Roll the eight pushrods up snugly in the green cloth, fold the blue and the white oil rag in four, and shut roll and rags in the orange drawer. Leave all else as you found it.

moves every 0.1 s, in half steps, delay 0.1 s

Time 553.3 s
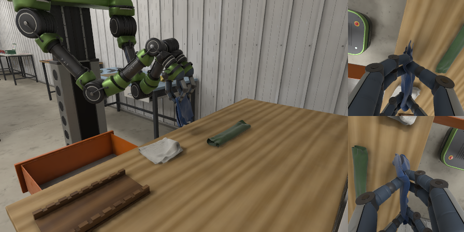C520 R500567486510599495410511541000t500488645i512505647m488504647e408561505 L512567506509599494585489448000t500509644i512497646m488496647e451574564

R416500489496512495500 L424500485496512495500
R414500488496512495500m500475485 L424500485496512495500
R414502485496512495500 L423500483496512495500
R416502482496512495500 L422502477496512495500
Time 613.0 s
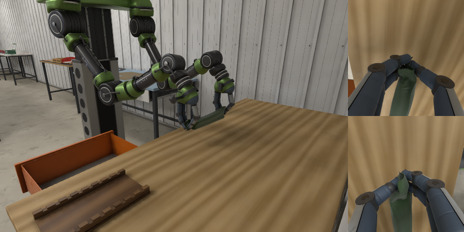C520 R511583450500600500426500568000t500487645i512500647m488502647e428562500 L553583492499600500577501437000t500510645i512500647m488497647e489562564

hold
hold
B500499500
B499497500
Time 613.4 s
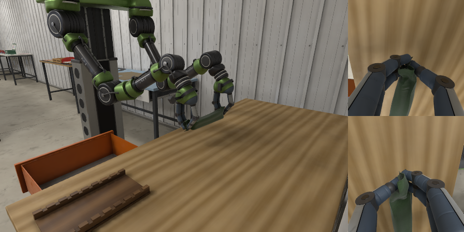C520 R510583450500600500426500568000t500487645i512500647m488502647e427561499 L553583491499600500577501437000t500510645i512500647m488497647e488562563

B499496500
B498495500
B498493500
B498492500
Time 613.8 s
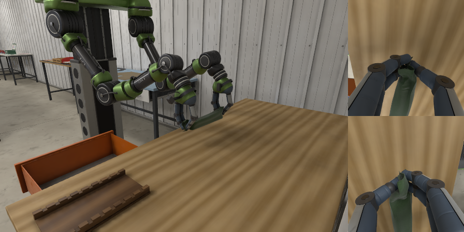C520 R509583449500600500426500568000t500487645i512500647m488502647e426562499 L551583490499600500577501437000t500510645i512500647m488497647e487562562

B498491500
B497491500
B497490500
B497490500
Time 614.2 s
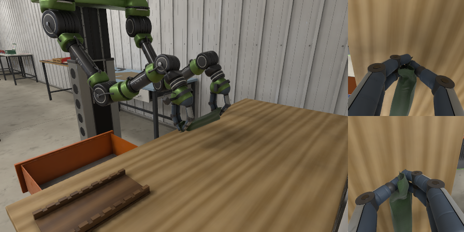C520 R506583447500600500426500568000t500487645i512500647m488502647e422562497 L548583488499600500577501437000t500510645i512500647m488497647e483562560

B498490500
B498490500
B498491500
B497492500
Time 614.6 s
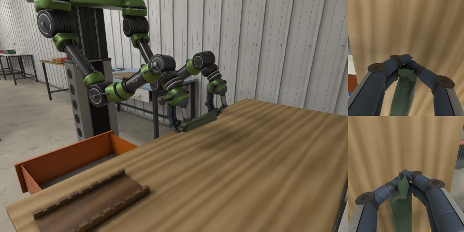C520 R501583445500600500426500568000t500487645i512500647m488502647e419562494 L544583486499600500577501437000t500510645i512500647m488497647e480562558

B498493500
B498494500
B499495500
B499496500
